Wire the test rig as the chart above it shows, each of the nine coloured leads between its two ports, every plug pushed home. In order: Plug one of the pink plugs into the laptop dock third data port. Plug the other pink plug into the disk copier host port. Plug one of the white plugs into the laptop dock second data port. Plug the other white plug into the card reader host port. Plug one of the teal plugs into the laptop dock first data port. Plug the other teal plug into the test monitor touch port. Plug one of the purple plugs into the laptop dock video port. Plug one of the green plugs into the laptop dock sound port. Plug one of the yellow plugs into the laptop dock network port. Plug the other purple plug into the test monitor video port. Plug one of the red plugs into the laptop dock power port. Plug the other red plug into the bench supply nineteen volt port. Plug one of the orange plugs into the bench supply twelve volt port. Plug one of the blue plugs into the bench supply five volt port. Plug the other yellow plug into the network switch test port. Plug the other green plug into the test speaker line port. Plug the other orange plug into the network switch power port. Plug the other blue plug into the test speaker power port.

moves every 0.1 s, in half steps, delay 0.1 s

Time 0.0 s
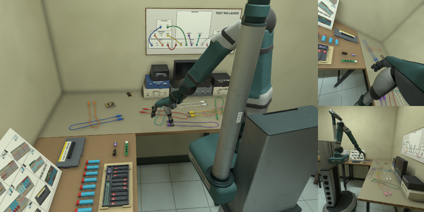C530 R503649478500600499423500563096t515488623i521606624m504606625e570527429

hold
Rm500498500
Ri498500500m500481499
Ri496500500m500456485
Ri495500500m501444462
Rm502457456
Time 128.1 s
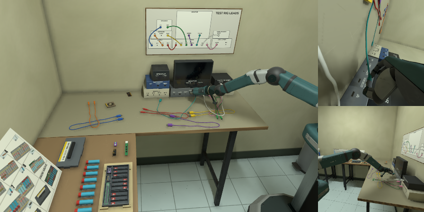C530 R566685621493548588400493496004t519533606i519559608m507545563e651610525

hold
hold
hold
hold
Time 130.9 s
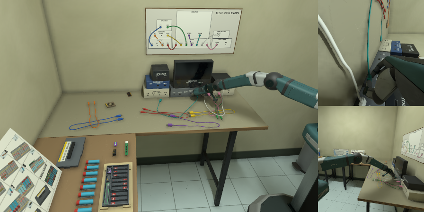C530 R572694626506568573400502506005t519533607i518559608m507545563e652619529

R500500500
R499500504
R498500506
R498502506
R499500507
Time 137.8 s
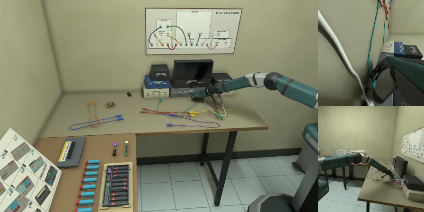C530 R573699624505568573400502505002t517533606i518558607m507543574e652619529

Rt501505498i501495498m500500498
R501496501t500501500i500499500m499500501
R500488503t500503499i500497499m499500499
R502484504t499500502i499504502m500501502
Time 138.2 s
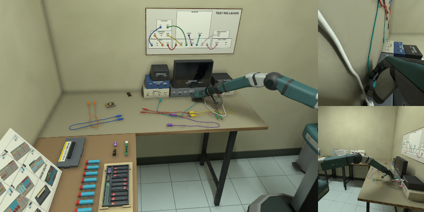C530 R573698624505568573400502505000t518537605i519554606m507543573e652619529

R505482507
R506488511500502500500i499504502
R504494511
R502498515
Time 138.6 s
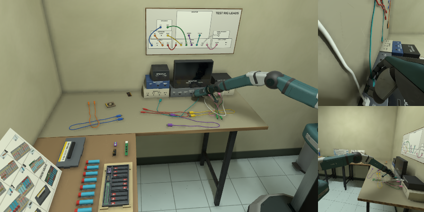C530 R574696625506568573400502506000t517537606i518557608m507544574e653617529

R503498518500502500500
R504496520t500499501
R504496520i499503503
hold
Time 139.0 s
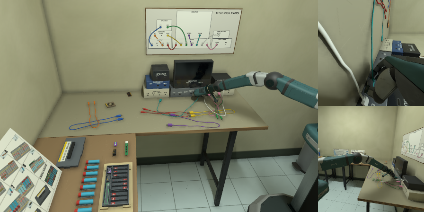C530 R574695626506568573400502506000t517537607i519556606m507544574e653619529

Rt500500499
Ri499504504
R503500505
R500500500
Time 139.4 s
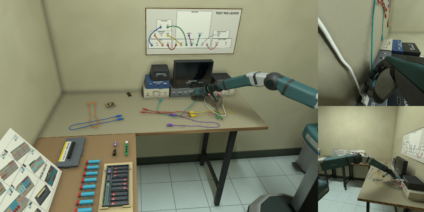C530 R574695627506568573400503506000t518536606i519556606m507544575e653619530

R500498497t500492501i497514503
R500498500i497515502
R500498503500500500500i497515501
Rt500497500i499506500
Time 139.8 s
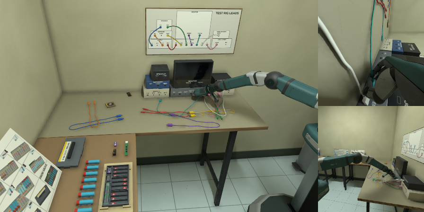C530 R575695627506568573400502507009t517531607i517566609m507544575e653618529

R497492495i501497498
R495474488i501493498
R497456473496500502500t499495500i500499499
R507444453486506504500
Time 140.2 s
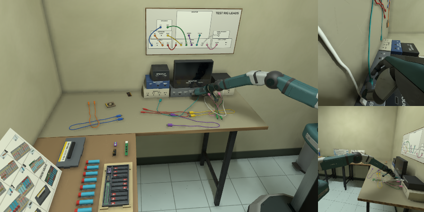C530 R574693626506568573400502506013t517528607i517569608m507544575e653616529

R519438437478512507500
R528436423471516509500i500501500
R532438416468518509500
R529438413466520508500
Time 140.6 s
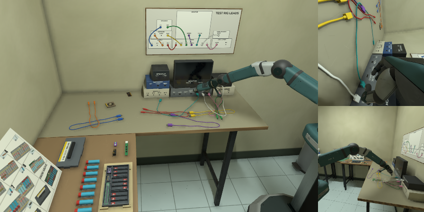C530 R577681614507577563401498513019t517524607i517570608m507544575e656597523

R528444420468520506500
R523454435475516504500
R517470456482512503500
R507486480
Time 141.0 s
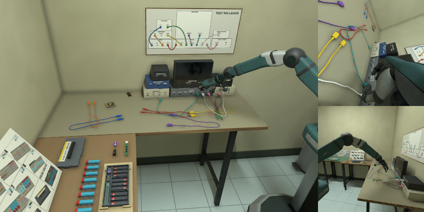C530 R582670597509589545403497525019t517524607i517570608m507544575e661581514

R501496493
hold
R500500500
B502500500
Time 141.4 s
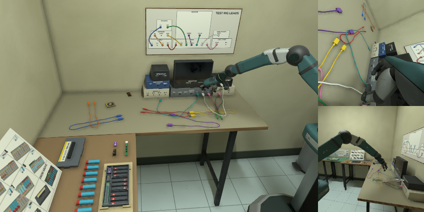C530 R583669594509591541404497528019t517524607i517570608m507544575e662578513

B510500500
B522500499
B534500499
B545500499
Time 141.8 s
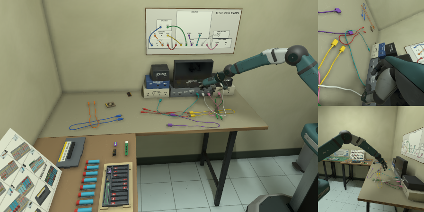C530 R580668594509591541404497528019t517524607i517570608m507544575e658578512

B554500499
B562500499
B567500499
B569500498
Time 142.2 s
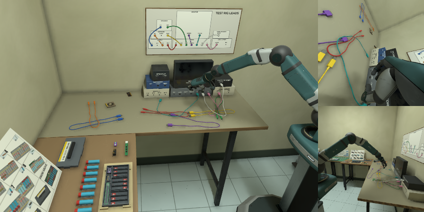C530 R559669592510591541404497528019t517524607i517570608m507544575e637578510

B569500498
B566500498
B561500499
B554500499
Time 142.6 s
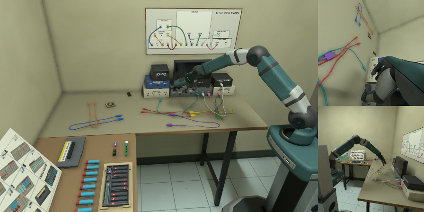C530 R531669590510591541404498529019t517524607i517570608m507544575e610578508

B545500499
B534500499
B522500500
hold
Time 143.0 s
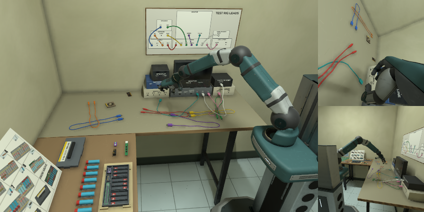C530 R512669588510591541404498529019t517524607i517570608m507544575e591578506

hold
hold
hold
hold
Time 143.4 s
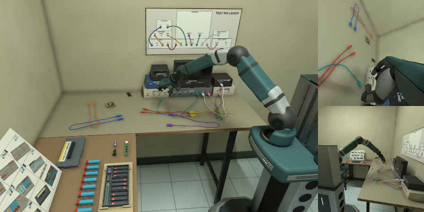C530 R511669588510591541404497529019t517524607i517570608m507544575e588578506

R497510519499502501500t500502499i500498499
R492522539497506500500t501505498i501495498m500500498
R484538561496510502500t500502499i500498499m500499500
R479546575495512503500t501504499i501496499m500499498
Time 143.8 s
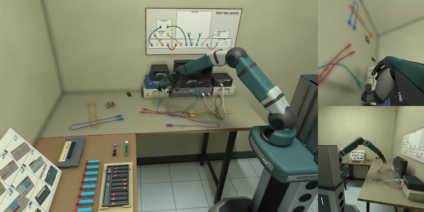C530 R510671591511591540405498531016t517525606i517569607m507544574e587582508

R478550582495512503500t500500501i500500501m500500501
R478550582496512502500t500501500i500498500m499500500
R482542569497510503500t500498501i500501501
R486530552497508503500t500499501
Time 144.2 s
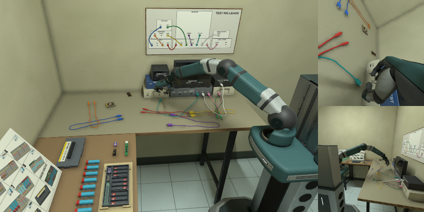C530 R505681607513593535408498539012t517528606i518566607m506543574e582601518

R493516529
hold
hold
hold
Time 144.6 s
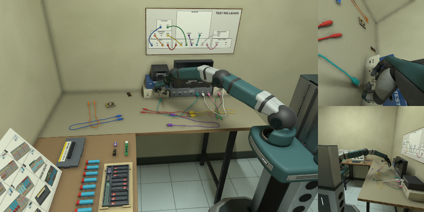C530 R504685614513594533409498542014t517527607i518567608m506543574e580614522

hold
hold
R500520497
R498544496
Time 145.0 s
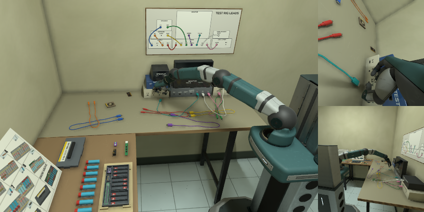C530 R504685614513593533409497542014t517527607i518567608m506543574e580614522

R498564496
R498564496
R500554497
R499538499
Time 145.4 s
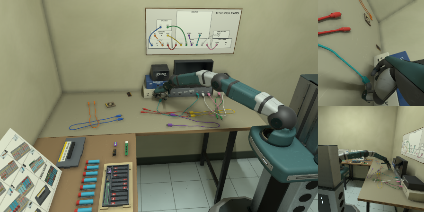C530 R503697613513594533409498542014t517527607i518567608m506543574e580620523

R500520500
hold
Rt501500500
hold
Ri499500500
R500502500
R500500500t501505500i500495500
hold
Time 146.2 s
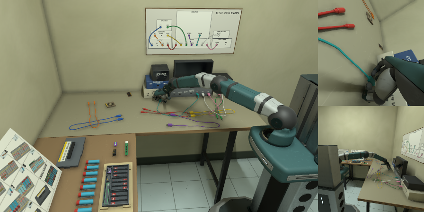C530 R503701613513593533409497542013t517527606i517567607m506543574e579623523

hold
R500500500i500495500
hold
Rt500501500i501495500
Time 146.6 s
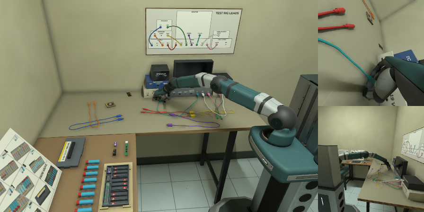C530 R503700613513593533409497542006t518532606i518563608m506543573e579623523

Rt500498500i500499500
Rt500500499i500498499m501500499
Rt500502498i500497498m501500497
Ri501496498
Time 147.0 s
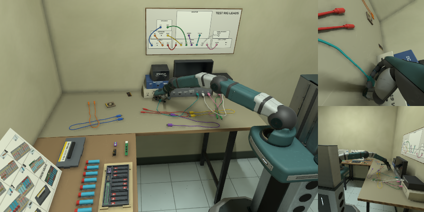C530 R503700613513593533409497542006t518531606i518561608m506543573e579623523

Rt500503499m500500497
Rt500501500i500497499m500500497
Rm500500497
R500500500503498500500m500501498
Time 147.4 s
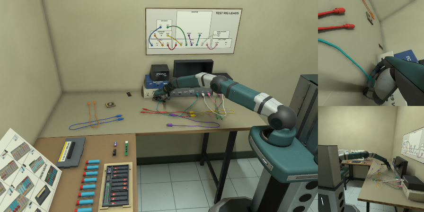C530 R503700613513593533409497542004t518533606i518560607m507543569e579623523

R500500500511488496500
R500500500524478491500
R500502497535468488500
R500502497543464487500
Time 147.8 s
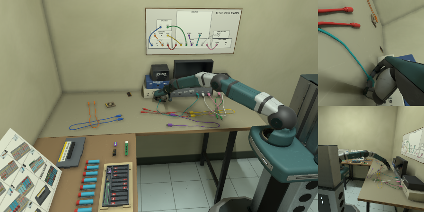C530 R503700614512589545405497532005t518533606i518560608m507544567e579620523

R500502497550466488500
R500504497552468493500
R500504497548476494500
R501502499540482498500
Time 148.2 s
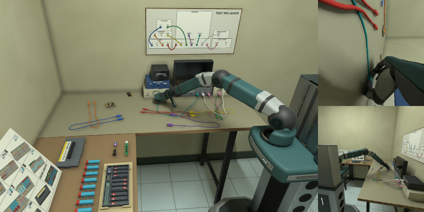C530 R503699614504567574400497507004t518533605i518560608m507544567e579614521

R503502500525490498500
Rt500501500i501496498m500500499
Rm500500498
Ri501496499
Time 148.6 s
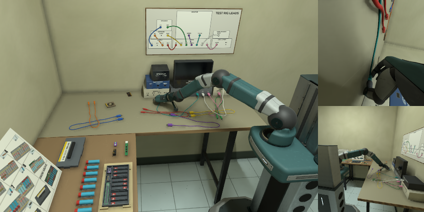C530 R503699614499555583400498501004t518533606i518560608m507544567e579613521

R500502500497500500500i500497499m499500500
R499502501492504501500m500500501
R499502501486506501500m500500502
R499502501489504501500i501496498m500500501
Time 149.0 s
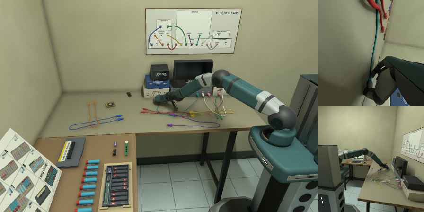C530 R503699614500559581400497503004t517533606i518560608m506544566e579613521

hold
R500502500i501495498m500500499
Rt501502499m500500498
Rt501503499i501494497
Rt502509496i502489494
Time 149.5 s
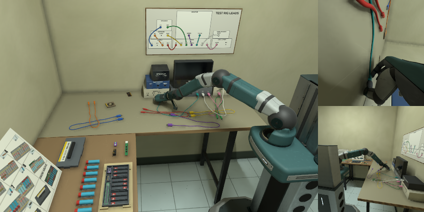C530 R503699614501561579400497504004t517533606i518560608m506544566e579613521

R500498500t502514493i503484491
R500482500t502515492i503483490m500501499
R500462497t502515493i503484491m500501498
R498444485500498500500t501511495i501488493
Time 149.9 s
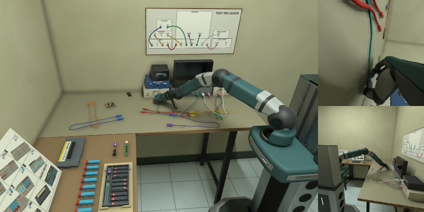C530 R503697614502561579400497504004t518533606i520559608m506545565e579612521

R495438469t501507497i500492495m500500498
R491438450497496500500
R490438433496494499500
R488440423496492499500t501509495i502490494
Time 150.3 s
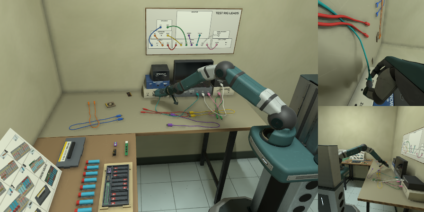C530 R501685606499562578400497501004t518533607i518559608m506545563e580601517

R490444424497492500500t501511494i503488493
R490454435497494500500t501513493i503487492
R493464451497494500500t501514493i503485491
R495480472t501516492i500484490
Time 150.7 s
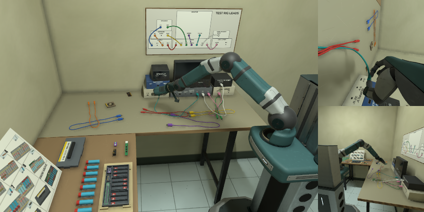C530 R499674592495564577400497496004t518533606i522559608m506545563e582587508

R498492490t501512494i499487492
R500500500499500499500t501508496i502491495m500501499
Ri502492495
R500500500
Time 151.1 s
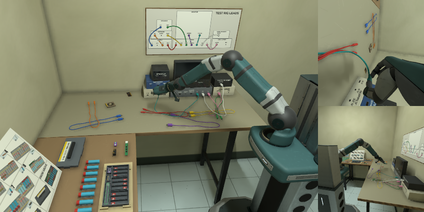C530 R499673590495564576400497495005t518533607i518559608m506545562e583584506

Rm500500501
B494500500
B484500500
B471500500
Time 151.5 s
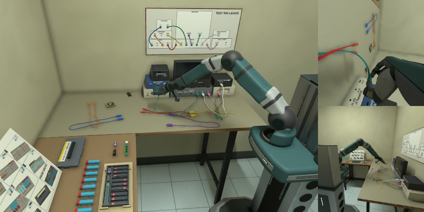C530 R500673590495564576400498495005t518533607i519559608m506546563e583584506

B460500501
B450500502
B442500502
B436500502
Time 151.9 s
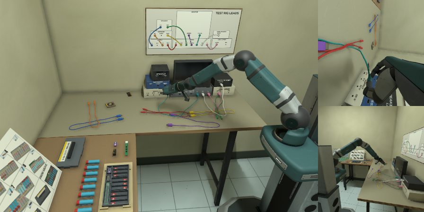C530 R517673591495564576400498495005t518533607i519559608m506546563e598584508

B432500502
B430500503
B431500503
B435500502
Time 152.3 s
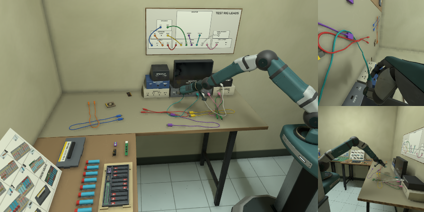C530 R545673593494564576400498495005t518533607i519559608m506546563e625584510

R499500499 B440500502
B448500502
B457500501
B468500500
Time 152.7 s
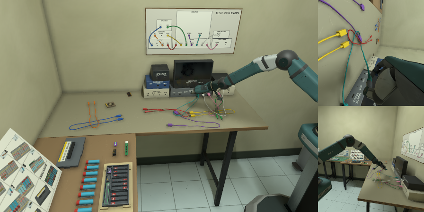C530 R567673595494564576400497494005t518533607i519559608m506546563e650584512

B480500500
B492500500
hold
hold
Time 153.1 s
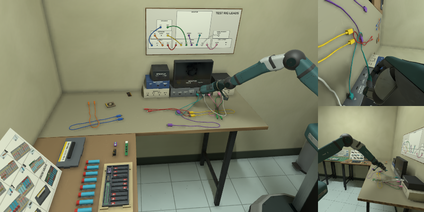C530 R574673595494564576400497494005t518533607i519559608m506546563e659584513

hold
hold
hold
hold
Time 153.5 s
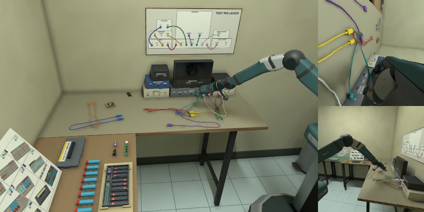C530 R574673596494564576400498494005t518533607i519559608m506546563e659584513

R504494522499502499500
R509488548498506496500
R511486566497508495500
R513486570495508493500
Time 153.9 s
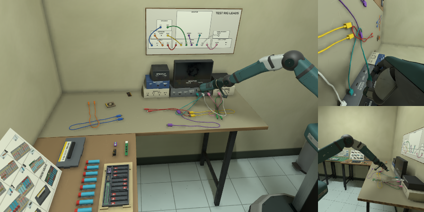C530 R575671602497565576400499497005t518533607i519559608m506546563e659585515

R514482571495508493500
R514482571497508495500i501491495
R513484567497506495500
R511486557497506495500t501509495i502490494
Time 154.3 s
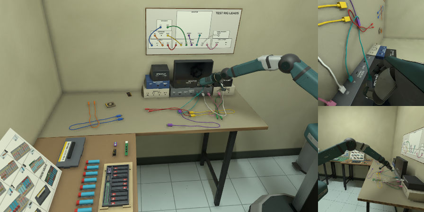C530 R578668616504568574400504502005t518533607i518559608m506546563e660591521

R506492535t501508496i502491495
R504496514t500508496
hold
hold
